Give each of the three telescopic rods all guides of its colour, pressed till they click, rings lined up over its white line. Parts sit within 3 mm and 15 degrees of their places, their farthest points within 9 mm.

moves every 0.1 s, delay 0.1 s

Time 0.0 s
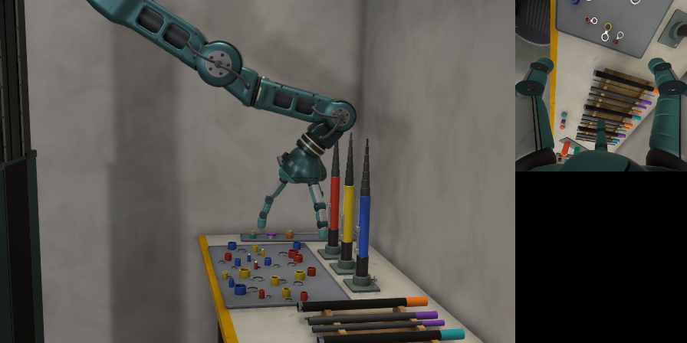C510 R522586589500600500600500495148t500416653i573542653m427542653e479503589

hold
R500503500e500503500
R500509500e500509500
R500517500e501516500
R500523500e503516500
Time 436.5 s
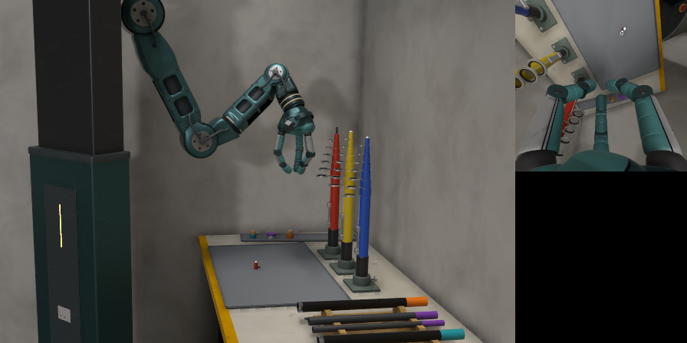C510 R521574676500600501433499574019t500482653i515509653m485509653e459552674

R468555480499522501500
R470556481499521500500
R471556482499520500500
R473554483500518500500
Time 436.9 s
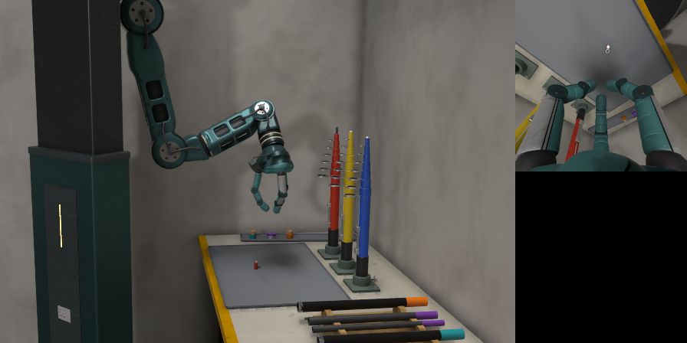C510 R507598667500600501461499592019t500482653i515509653m485509653e441559669

R477548486500514500500
R483540490499510500500
R491530495
R497520499500502500500
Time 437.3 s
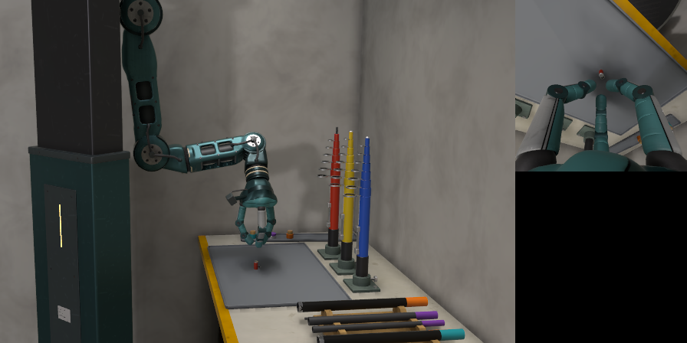C510 R498618661499600500479500598019t500482653i515509653m485509653e430560666

R500511500
R501505500
hold
hold
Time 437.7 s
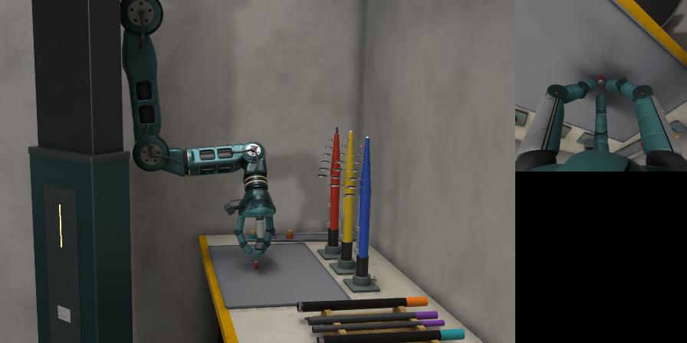C510 R498622661500600500480500598019t500482653i515509653m485509653e430560666

R500504500
R500509500
R500514500
R500518500t500503500i497499500m503498500
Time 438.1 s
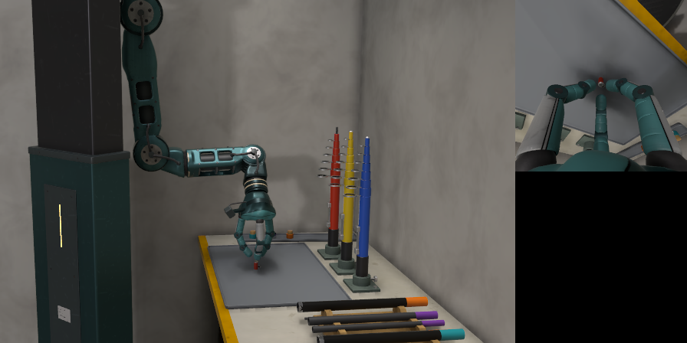C510 R498625661500600500479500598019t500482653i515509653m485509653e430560666

R500515500t500506500i496497500m505497500
R500510500
R500505500t500502499i497498499m503498499
Rt500505497i493496496m507496496
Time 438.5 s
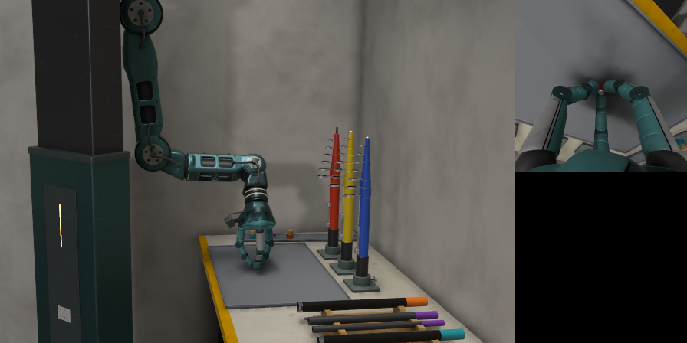C510 R498631661499600500480500598009t500487653i512507653m489506653e431560666

Rt500502499i498499499m502499499
Rt500505499i495497498m506497498
R500499500t500507497i492495495m509495495
R500493500t500508496i489494494m511494494
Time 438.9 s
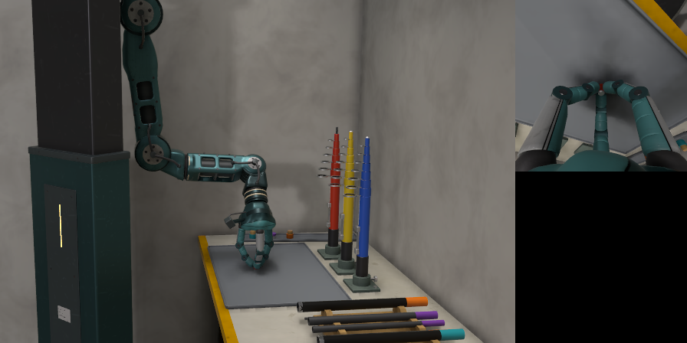C510 R498631661500600500480500598006t500489652i510506652m490506652e431560666

R500484501501501499500t500508496
R503473503505509496500
R507465505510518492500
R511463508516528488500
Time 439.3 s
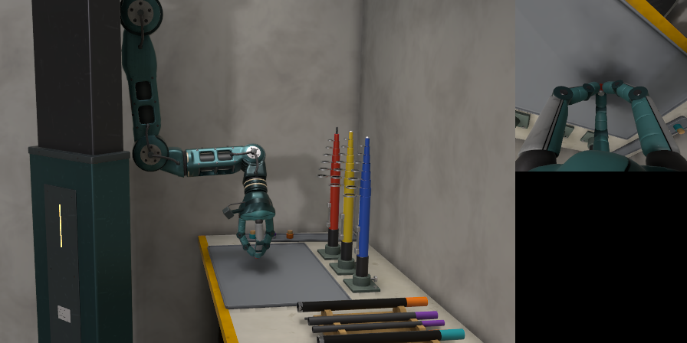C510 R499622662505600505489495599005t500489652i510506651m491505652e430560666

R513465511521536486500
R514467512523539486500
R514469513523538486500
R515469514523538487500
